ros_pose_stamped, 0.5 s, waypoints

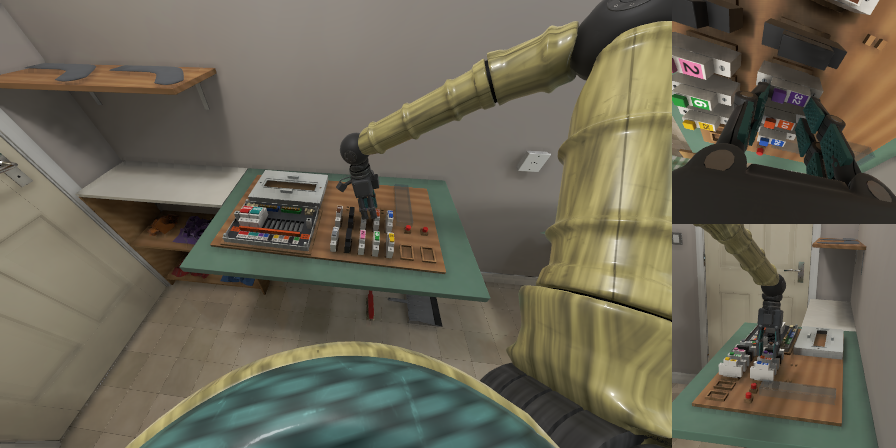R 678 -253 96, -9 -26 -96, 94 -34 0, 44. Base. Head -12 46. Camera 129 -17 627, 68 -14 -72, -21 -98 0
pose: {position: {x: 0.6782, y: -0.2534, z: 0.0957}, orientation: {x: 0.812, y: 0.568, z: -0.113, w: 0.080}}
gripper: {position: 0.0440}
base: {forward: 0.0000, left: 0.0000, turn_left: 0.000}
head: {pan: -0.209, tilt: 0.802}

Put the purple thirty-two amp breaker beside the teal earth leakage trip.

pose: {position: {x: 0.6793, y: -0.2463, z: 0.1587}, orientation: {x: 0.812, y: 0.567, z: -0.114, w: 0.080}}
gripper: {position: 0.0344}
base: {forward: 0.0001, left: 0.0000, turn_left: 0.000}
